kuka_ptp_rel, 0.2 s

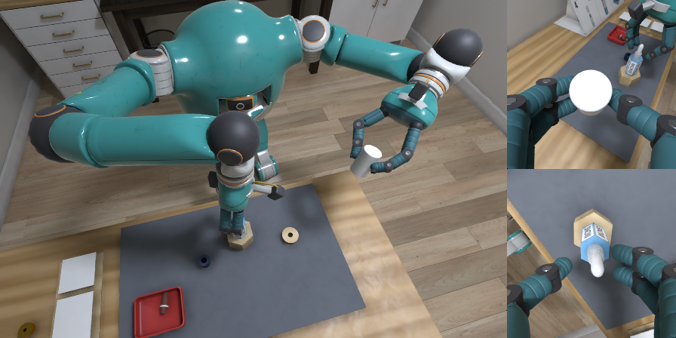R joints 133 63 -76 94 -72 102 -87, 518 -146 985, 0 -5 -100, 86 -51 3, 38, tips 0 -27 146, 12 26 147, -12 29 147. L joints 91 69 -18 106 -76 70 -97, 551 102 1096, 35 -79 -51, -92 -40 0, 25, tips 0 22 145, 12 -20 146, -12 -20 146. Torso joints 346. Base. Camera 744 -187 1496, -52 18 -84, 35 94 -1

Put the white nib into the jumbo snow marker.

R: GRIP(39.9)
L: GRIP(10.0)
